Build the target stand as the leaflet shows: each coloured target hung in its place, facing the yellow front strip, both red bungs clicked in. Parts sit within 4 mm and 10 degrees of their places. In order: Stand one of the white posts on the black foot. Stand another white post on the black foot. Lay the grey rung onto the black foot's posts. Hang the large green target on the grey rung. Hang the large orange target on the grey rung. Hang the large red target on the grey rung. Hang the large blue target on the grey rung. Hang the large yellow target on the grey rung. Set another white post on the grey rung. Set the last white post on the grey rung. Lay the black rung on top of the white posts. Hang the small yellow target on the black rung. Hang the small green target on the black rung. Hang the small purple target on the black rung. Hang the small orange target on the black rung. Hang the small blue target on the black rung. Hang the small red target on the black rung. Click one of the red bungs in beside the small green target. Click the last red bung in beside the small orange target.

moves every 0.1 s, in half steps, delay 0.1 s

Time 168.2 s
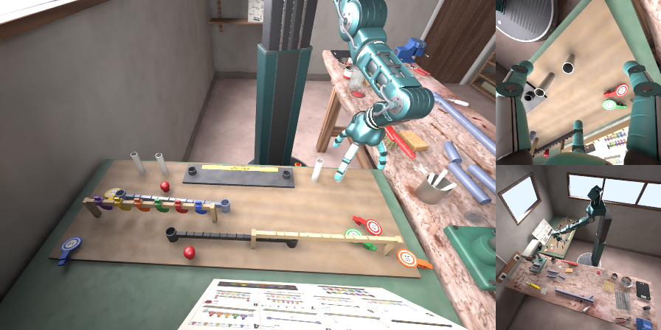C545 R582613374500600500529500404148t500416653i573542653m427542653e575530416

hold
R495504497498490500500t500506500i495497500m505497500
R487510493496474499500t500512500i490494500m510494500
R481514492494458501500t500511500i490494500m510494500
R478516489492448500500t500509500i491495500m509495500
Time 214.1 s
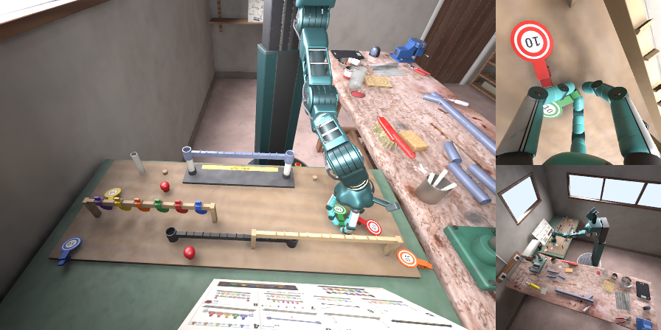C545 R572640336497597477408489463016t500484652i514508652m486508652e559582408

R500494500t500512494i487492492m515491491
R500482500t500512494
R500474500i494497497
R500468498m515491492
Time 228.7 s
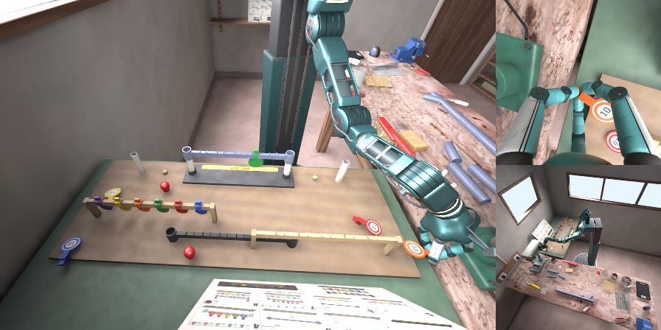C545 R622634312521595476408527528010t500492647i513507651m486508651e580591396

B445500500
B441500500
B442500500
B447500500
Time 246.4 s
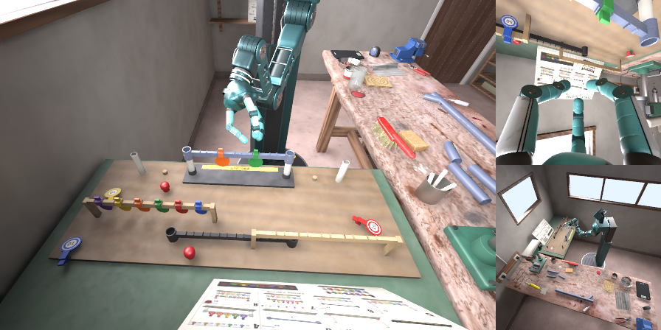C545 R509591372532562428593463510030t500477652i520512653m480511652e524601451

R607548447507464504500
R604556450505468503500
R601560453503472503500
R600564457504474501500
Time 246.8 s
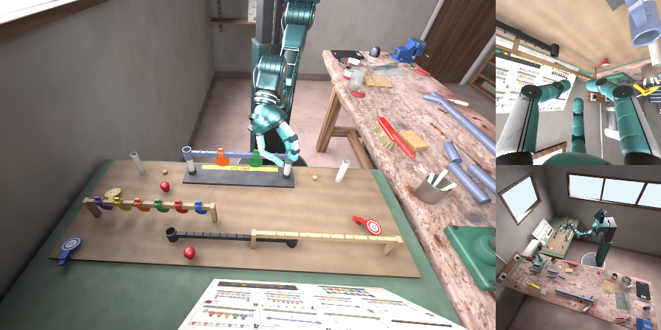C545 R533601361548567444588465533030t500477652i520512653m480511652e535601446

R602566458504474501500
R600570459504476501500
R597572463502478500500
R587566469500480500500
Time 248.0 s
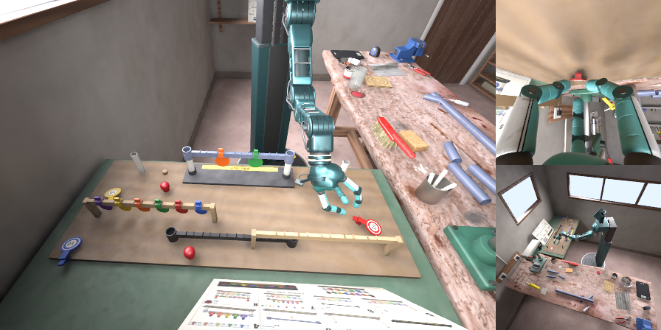C545 R576631346564569467571464561030t500477652i520512653m480511652e552597440

R500500500
hold
hold
R514514493
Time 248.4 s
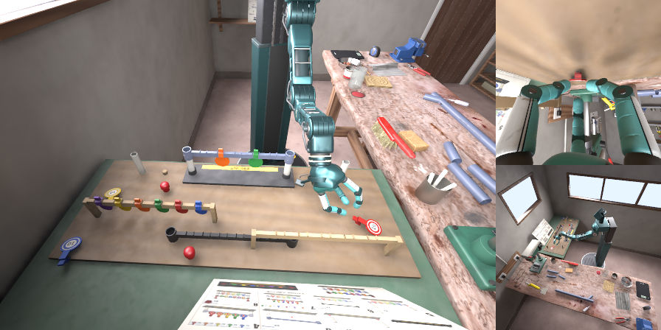C545 R576631346564569467571464561030t500477652i520512653m480511652e552597440

R530530484500502502500
R533534483
R528528486
R519522490
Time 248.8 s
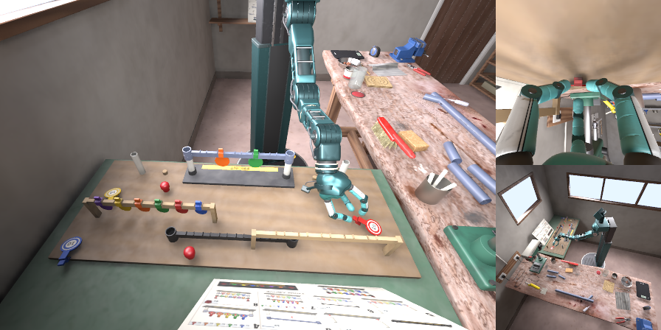C545 R581637343563570466572464560030t500477652i520512653m480511652e555595439

R514514493
hold
R502502498
hold
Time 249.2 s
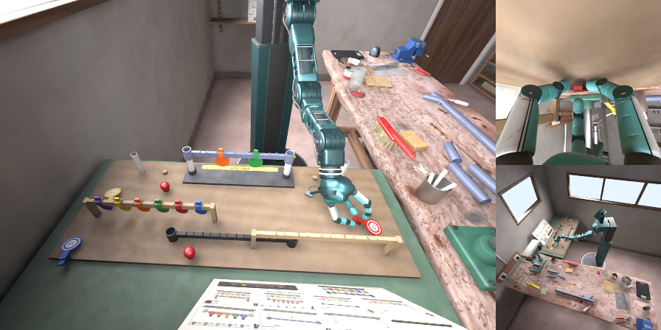C545 R584639341563570466572465560030t500477652i520512653m480511652e557593438

hold
Rt500503500i497498500m502499500
Rt500505500i495497500m504498500
Rt500505500
Rt500505500i495497500m504498500
Rt500505500i496498500m504498500
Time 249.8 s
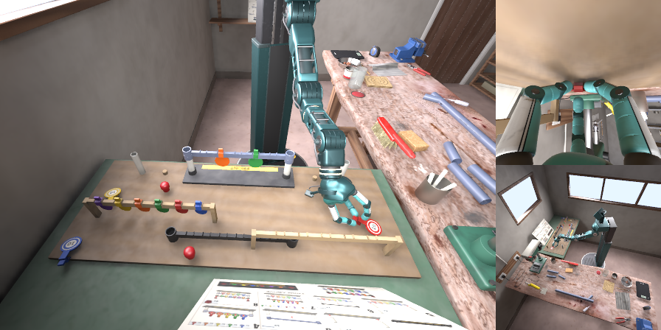C545 R584639341563570466572465560022t500481653i516510653m483510652e557593437

Rt500501500i499499500m501500500
Rt500505497i493496496m506497497
Rt500509495i487492492m511494494
R500498500t500512494i485491491m513492492
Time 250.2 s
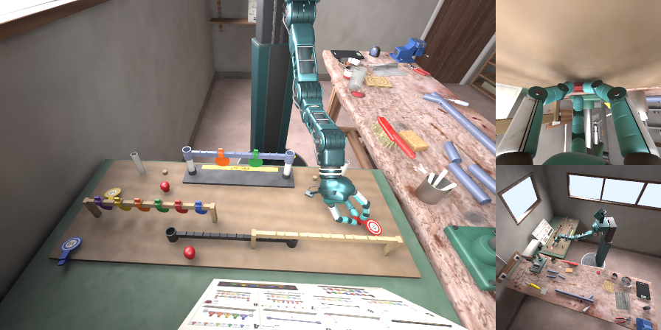C545 R584639341563570466572465560016t500484652i514508653m486508652e557593438

R500488500m510494494
R500478500i485492492m506497497
R500472500t500509496i488493493m502499499
R500470500t500507497i490494495m499500501
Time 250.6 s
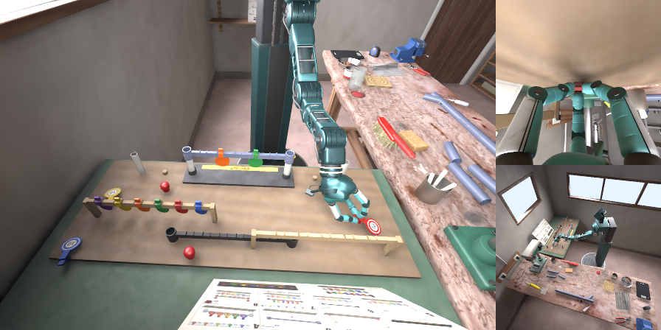C545 R584637341563570466572465560008t500485651i512507652m494503647e557593437

R500480500
Rt500508496
Ri490493494
hold
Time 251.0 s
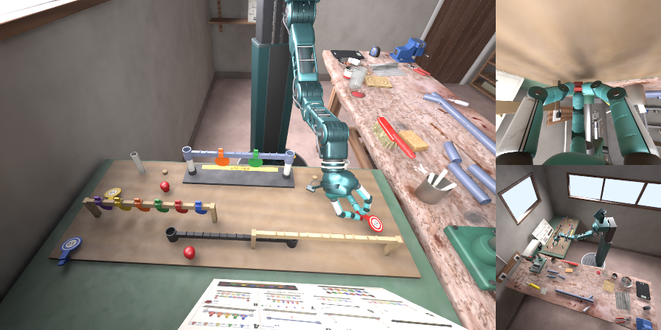C545 R584633341563570466572465560008t500485652i513507652m494504648e557592437

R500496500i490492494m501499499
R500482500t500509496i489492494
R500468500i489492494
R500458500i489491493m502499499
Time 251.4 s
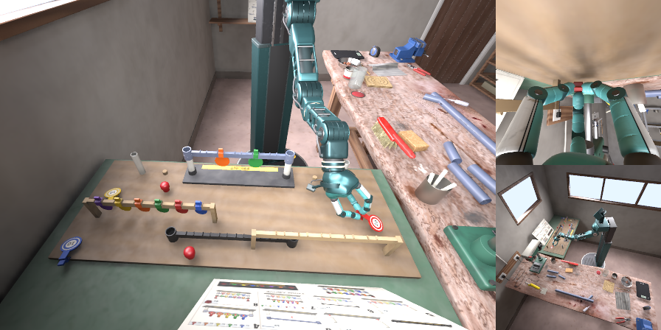C545 R584632341563570466572465560008t500485652i513507652m494503648e557592437

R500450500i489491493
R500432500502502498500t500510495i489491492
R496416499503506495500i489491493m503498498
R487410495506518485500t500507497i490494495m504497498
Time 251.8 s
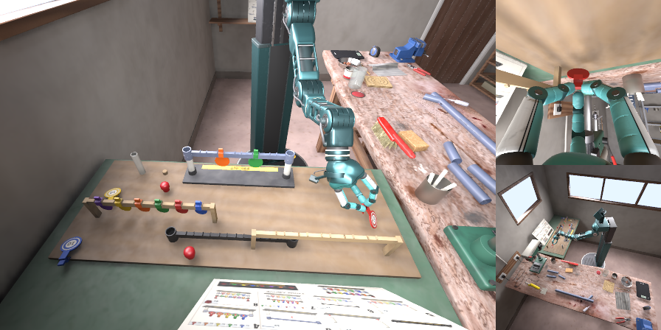C545 R584620341563570466572464559001t500489650i508505649m495503647e557590435

R475420492509528478500m505497497
R465438490511536470500t500495503i504502503m495503504
R460458489514540466500i506503503m493504505
R456478488514540464500
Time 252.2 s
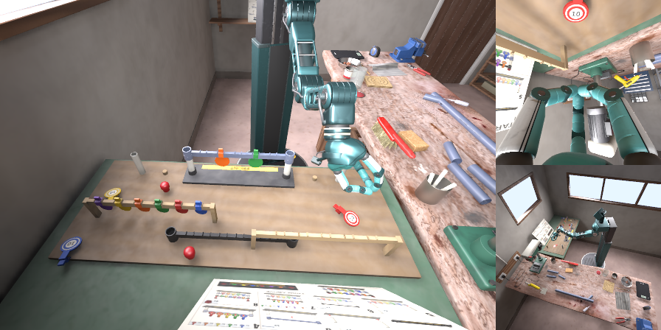C545 R579603340566562457575449542000t500490650i507504650m494504648e554584433

R452492487512540464500t500498501
R458504488511534472500
R475504494506518485500
hold
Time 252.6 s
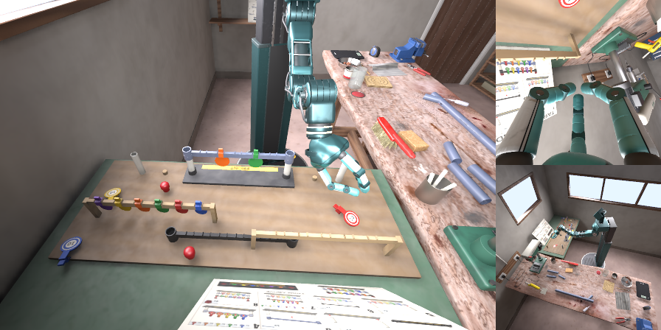C545 R569600336565550443568429515012t500486652i512507652m488507652e548584433

hold
R500500500500500500500
R500500500
hold
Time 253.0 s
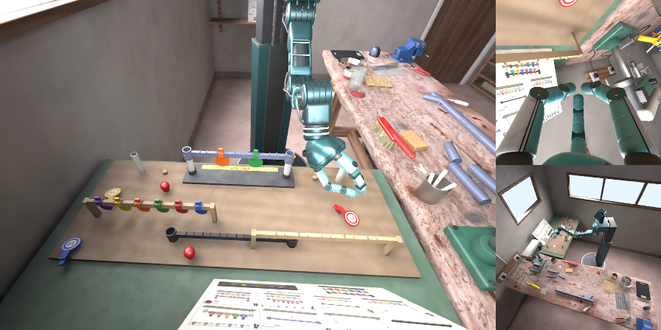C545 R568600336565549442567427513012t500486652i512507652m488507653e547585433

hold
R503508507499488512500t500494500i505503500m495503500
R503518513500476525500t500490500i508505500m492505500
R504526517501468533500t500492500
R506530520502462537500
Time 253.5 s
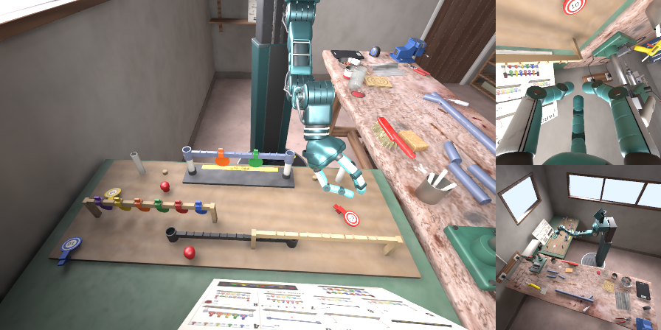C545 R569602338565555447572433519021t500481652i516509652m484509652e548584432

R508530520501460539500
R508530520501460541500
R508530520501460541500
R508530520503458540500
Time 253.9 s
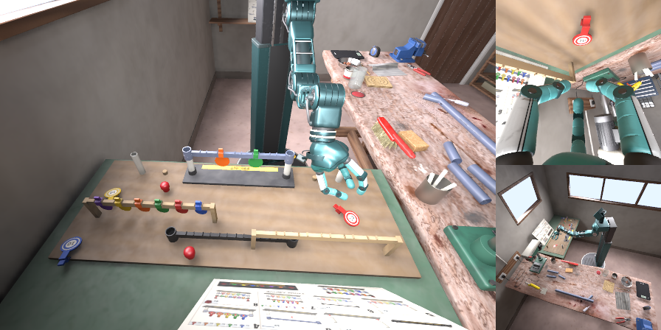C545 R570609343559573466579455541030t500477652i520512652m480512653e551582431

R506530518503458540500
R506530518503460540500
R508530518503460540500
R508530518503458540500
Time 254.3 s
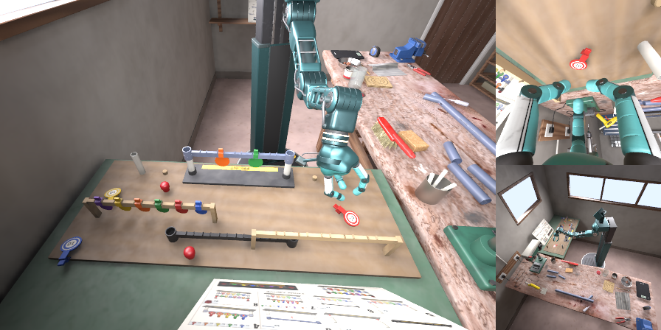C545 R570616347542589485573477565030t500477652i520512652m480512653e557580431

R506530518504458538500
R507530516506460536500
R505528513507464532500
R504522511504470528500
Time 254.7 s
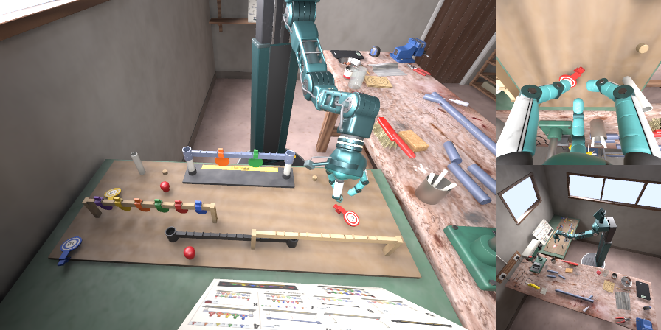C545 R571623352517598497553493585030t500477652i520512652m480512653e563581432

R504518509503478521500
R503512507503486515500
R502506502502490509500
R502506502501494504500
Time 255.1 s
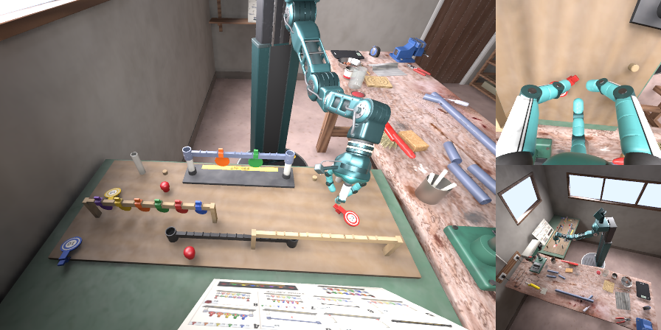C545 R571627354500600502538498593030t500477652i520512652m480512653e567582433

hold
R500502502500498502500
hold
R500500500500500500500
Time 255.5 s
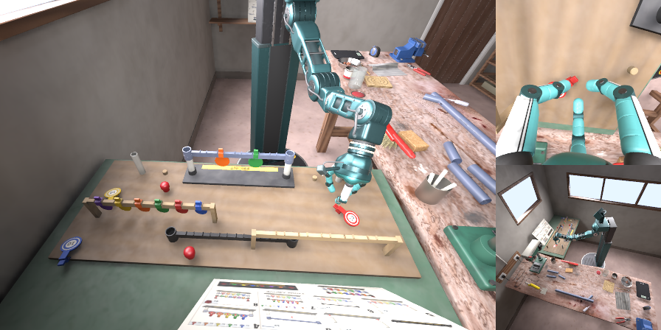C545 R571628354498600502535498594030t500477652i520512652m480512653e567583433

hold
hold
R498522498500492500500
R498542498500486500500
R498548498500488500500
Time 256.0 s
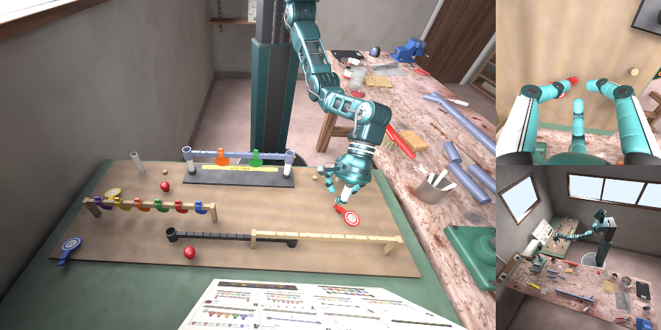C545 R571630354498600502532499595030t500477652i520512652m480512653e567583433

R498542498500492500500
R498534500
R500524502
R500512500
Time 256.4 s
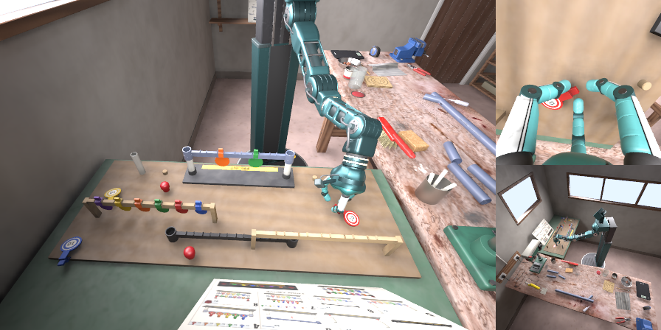C545 R571639353497600503526498597030t500477652i520512652m480512653e566585434

hold
hold
hold
Rt500504500i496498500m505497500
hold
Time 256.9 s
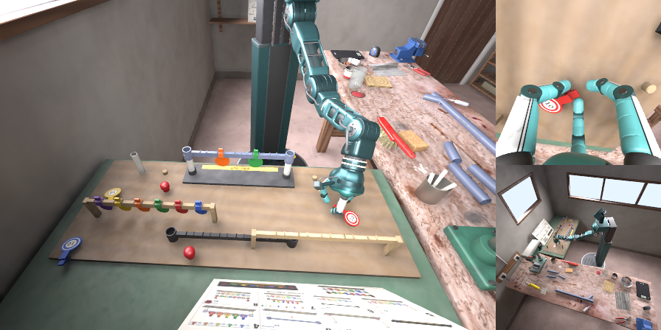C545 R571641353497600503526498596030t500477652i520512652m480512653e566585434

Rt500504500
Rt500504500i496498500m505497500
Rt500504500i496498500
Rt500504500i496498500
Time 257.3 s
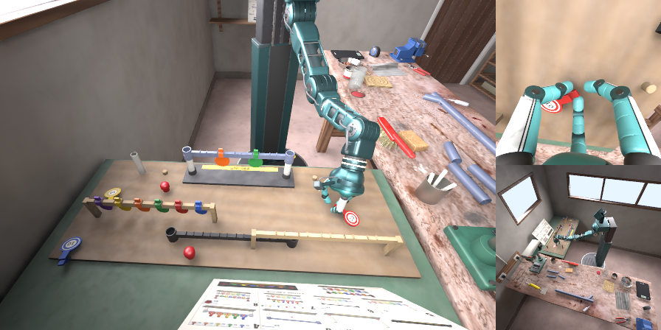C545 R571641353497600503526498596020t500482652i516509652m485509653e566585434

Rt500504499i495497498m506497497
Rt500508496i491495495m512493493
R500494500t500510494i489493492m515491490
R500482500t500509495i493496495m512493493
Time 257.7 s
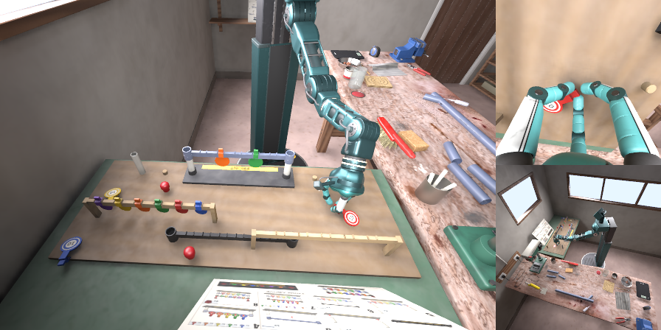C545 R571641353497600502526498596012t500484652i510506650m487507652e566585434

R500474500t500511495i495497498m514492493
R500468502t500512494i495497498m515491492
R500474500t500513494m516491491
R500488500
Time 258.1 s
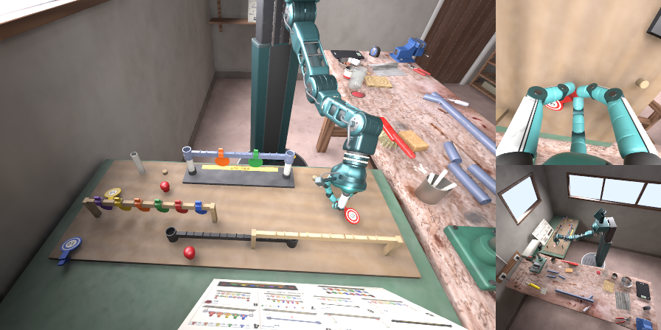C545 R571636353497600502526498596007t500485652i505503648m488507652e566585434

Rt500510496i498499499m512492493
Rt500507497i501500501m509494495
Ri502501501m509494495
R490492506499506494500t500507497m508494496
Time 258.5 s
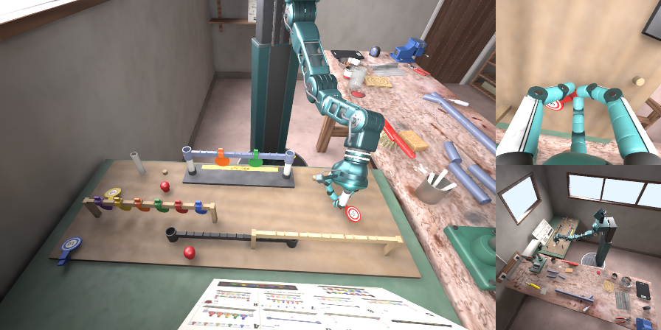C545 R571634353497600502526498596007t500484652i505503648m488507652e566584434

R474478517500518482500t500506497m507495496
R455464527500530471500m507495496
R443456534500538463500t500507497m507494496
R440452538497542460500i498499499m509494495
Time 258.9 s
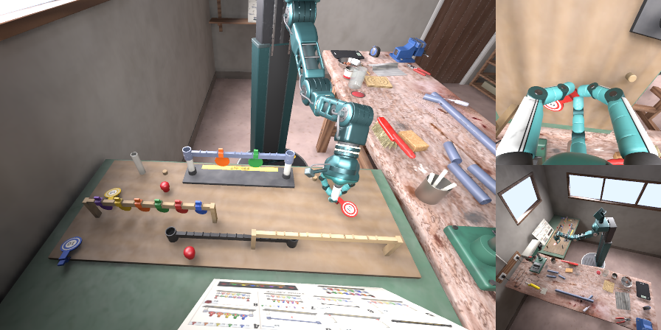C545 R566630357510600502538495593009t500484652i507504649m488507652e561589435

R439452541495544460500t500509496i497498498m510493494
R439454541495544460500m510493494
R439454541495544460500i498499499m510493494
R437458541495542460500m510493495
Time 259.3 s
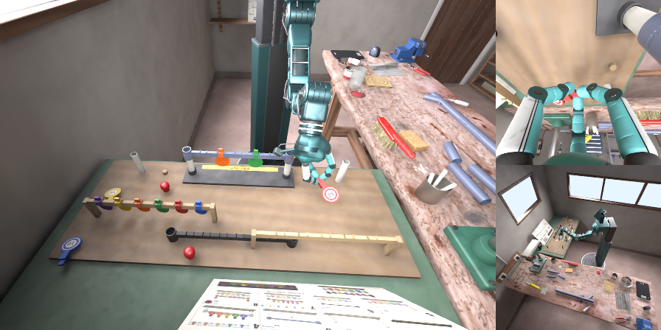C545 R554619365538592490562483577007t500484652i505503647m488507652e548597441

R437462541495542460500m509493495
R437464543495544458500m509493495
R437468541493542457500t500508496m509493495
R437472541493540457500i501500500m509493495
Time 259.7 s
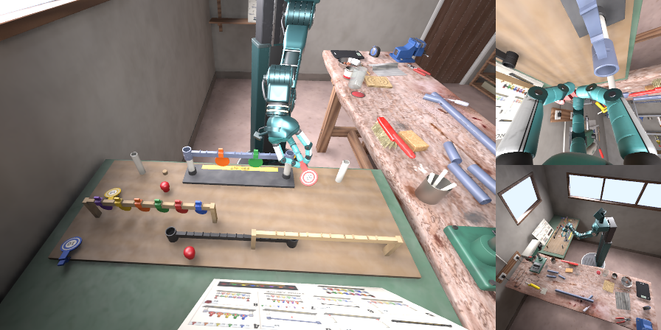C545 R541610373557577470576465555007t500485652i505503647m488507652e536603448

R437474541493540457500m508493495
R438478539493540457500t500507497m508493496
R440480538493538457500t500508497m509493495
R444480536496538456500t500509496i499499500m510492494
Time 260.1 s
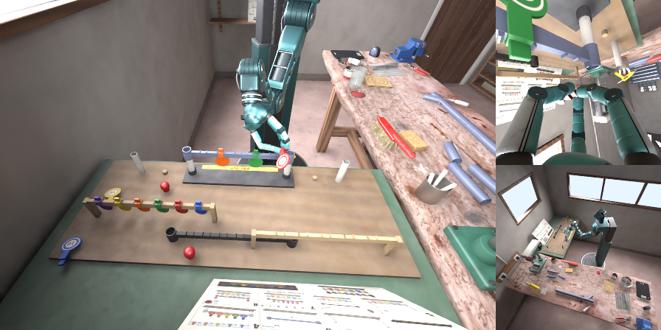C545 R527604381565554446575443533007t500485652i505503647m488507652e526609459

R444480536496538454500m510492494
R445482535494536454500t500508496m509493494
R447484533494536454500i501500500m508493495
R450484530496536454500t500507497i501501501m507494496
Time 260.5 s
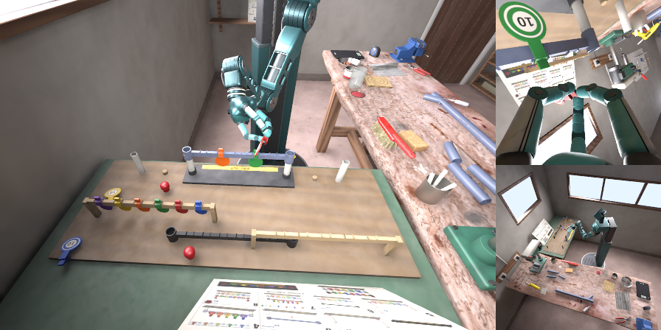C545 R515599389561530426559421516007t500485652i505503648m488507652e520614470

R452488528498536454500t500506497i502501501m507494496
R453490526499534452500m507494496
R453492524499534452500m507494496
R456494523501534453500m507494496
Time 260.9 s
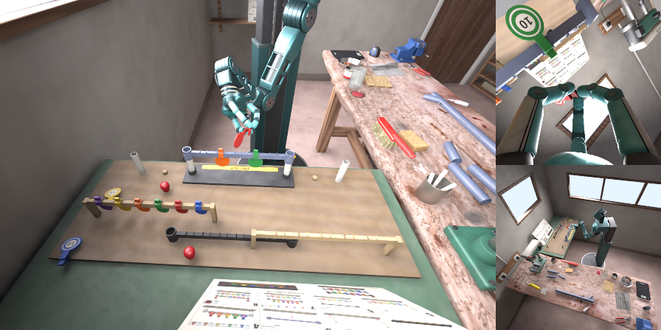C545 R504595394545509411531405506008t500485652i506503648m488507653e519618479

R458498521503534451500t500507497i499499500m508493496
R457502517505532452500t500508497i498499499m509493495
R457506511507530450500m509493495
R454510506510528449500t500507497m508493495
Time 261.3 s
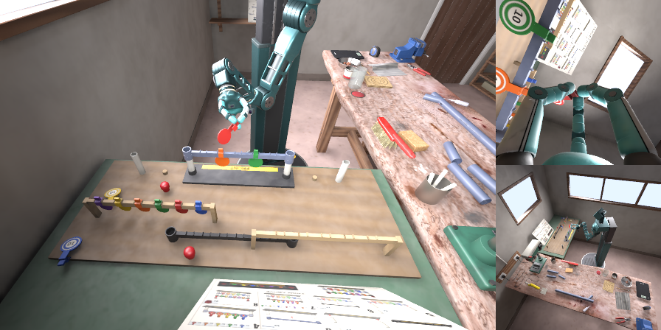C545 R494594399522499403496400500008t500485652i506503648m488507653e520621484

R452514501512528449500i501501501m507494496
R452518495514526450500t500506497i502501501m506494496
R453522489514522448500t500505498i503502502m506495497
R452522485516520446500m505495497
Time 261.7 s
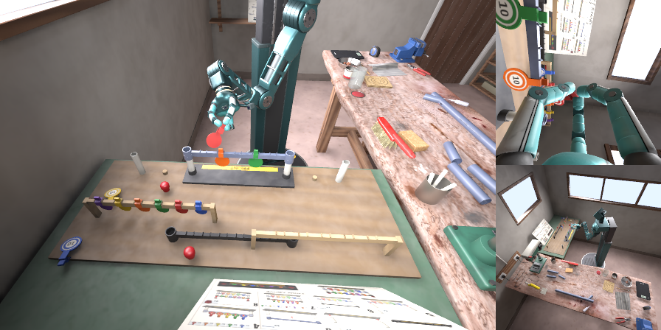C545 R483598399502503400458409497008t500485652i506503648m487507653e518620485

R451520481520518447500m505495497
R454518479521514452500t500505498m505495497
R460514478518510457500i501501500m505495497
R471510483514506464500t500504498m504496497
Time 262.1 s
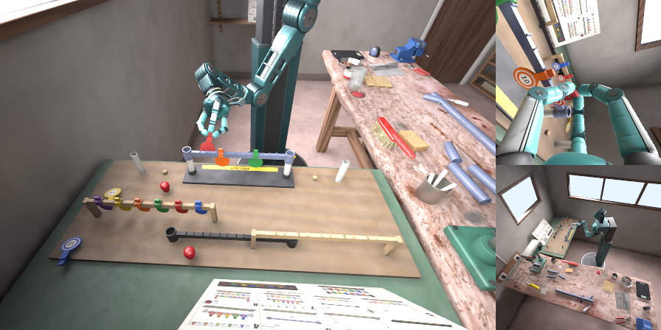C545 R472603395493518402426433493010t500484652i508505650m487507653e511615481

R480506487512504474500m504496498
R488502491510502484500t500505498m505495497
R493500494507502489500t500507497i498499499m507494496
R497500497i497498498m509493495
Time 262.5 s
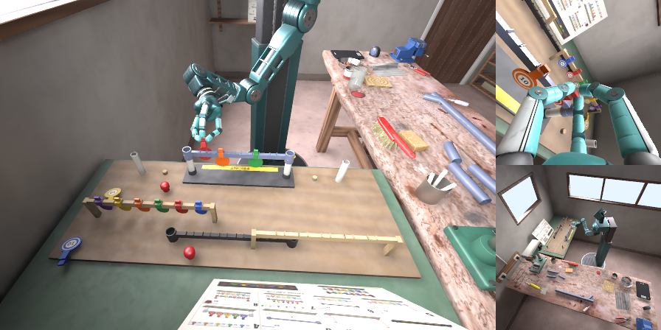C545 R467605392494529405413451490011t500484652i509505650m487508653e505609477

R498500498500500498500m509493495
R500500498500500498500m508493495
Rm508494496
Rm508494496
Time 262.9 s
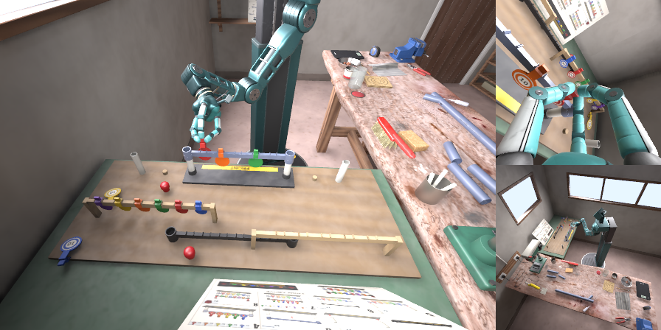C545 R467605391495531405412454490008t500485652i506504648m487507653e504608477

Rm508494496
Rm508494496
R498502498506500501500i500500501m507494496
R497504493516500500500m507494496
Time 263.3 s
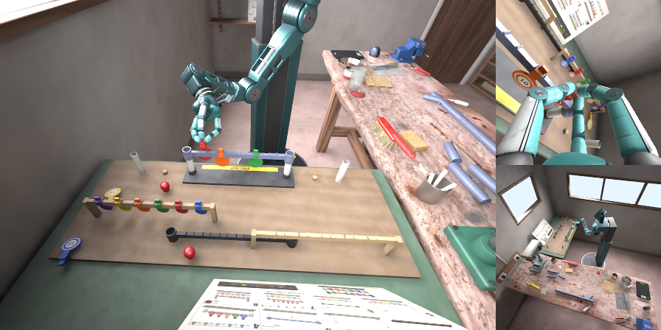C545 R467605391495531405412454490008t500485652i506503648m487507653e504608477

R499508487525500500500i501500501m507494496
R499508485520500501500t500506497m506494496
R500506492t500505498i502501501m506495497
Rm505495497
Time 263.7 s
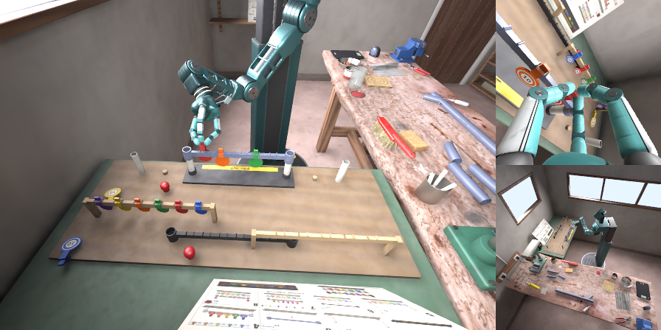C545 R466607389495544410412456484009t500485652i506504649m487507653e502604472

Rm505495497
Ri501501500m505495497
Rt500505498m505496498
R500494498t500504498m504496498
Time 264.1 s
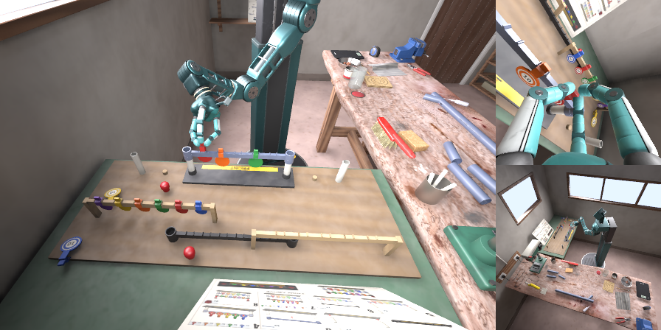C545 R466607389495544410412456483010t500485652i508505650m487507653e502603472

R500488498498502500500t500505497m505495497
R498486498m506495496
Ri499499500m507494496
R500498498t500508497i496498498m509493495
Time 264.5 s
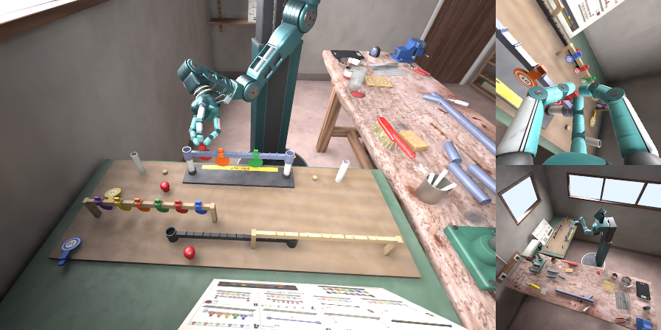C545 R466605389494544410412456485010t500485652i508505649m487507653e502603472

Rt500510495i494496496m512492493
Rm512492493
Rt500509496i498499499m511492494
Rm511492494
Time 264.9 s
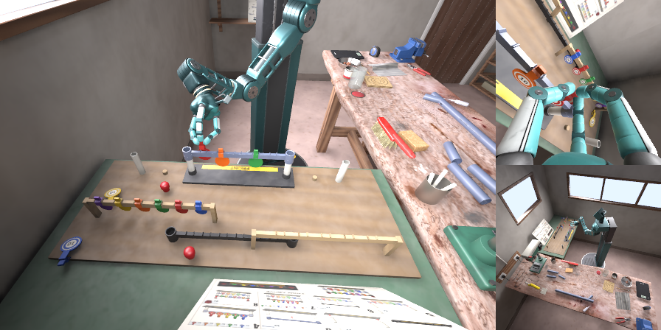C545 R466605388494544410412456485006t500485652i504502647m487507652e501603472

Rm511492494
R500504500502500500500m510492494
R500504498t500508496i500500501m509493494
R500502498i501501501m509493495
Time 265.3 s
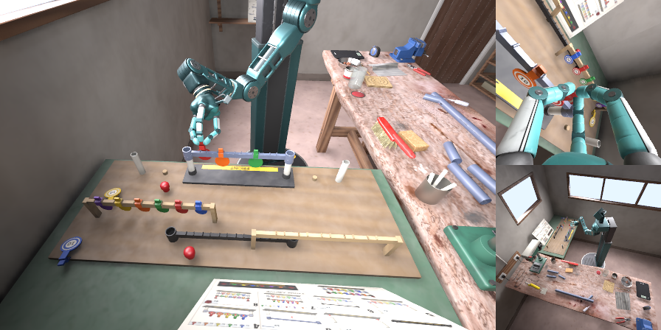C545 R466605389494544410412456484007t500485652i504502647m487507653e501603472

Rt500507497m508493496
Rm508494496
Rt500506497m508494495
R500498500i501501501m507494496
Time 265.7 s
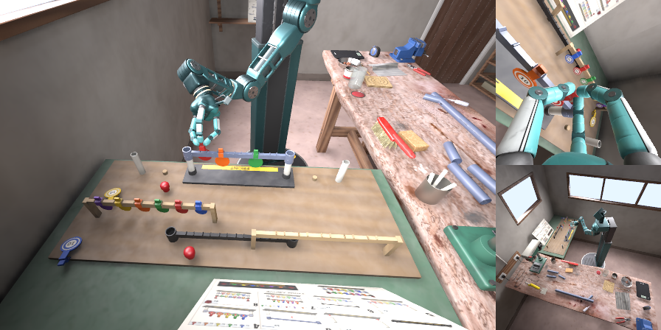C545 R466606388494544411412456484008t500485652i505503648m487507653e501603471

R500492498i502501501m507494496
R500490498m507494496
Rm507494496
Ri499500499m508494496
